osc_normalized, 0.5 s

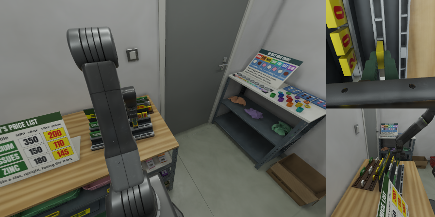R 508 -102 108, 0 0 -100, -99 13 0, 11. Base. Camera -91 -35 733, 68 -31 -66, -41 -91 0

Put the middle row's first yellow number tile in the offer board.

[-0.004, 0.001, -0.104, 0.000, 0.000, 0.000, 1.00, 0.000, 0.000, 0.000]
